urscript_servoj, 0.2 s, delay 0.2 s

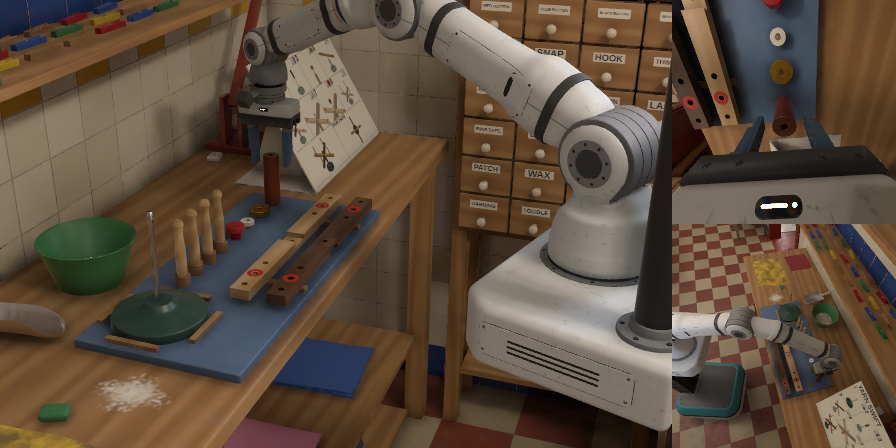R joints 7 63 52 0 65 65, 779 -95 916, 0 0 -100, 95 30 0, 56. Torso joints 543. Base. Camera -372 1139 1539, 57 -71 -41, -78 -62 -1
servoj([0.1301, 1.0975, 0.9085, -0.0047, 1.1323, 1.1376])
rq_move(125)
set_torso([0.543])
set_base([0.000, 0.000, 0.0000])

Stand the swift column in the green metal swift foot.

servoj([0.1293, 1.1054, 0.9103, -0.0046, 1.1210, 1.1383])
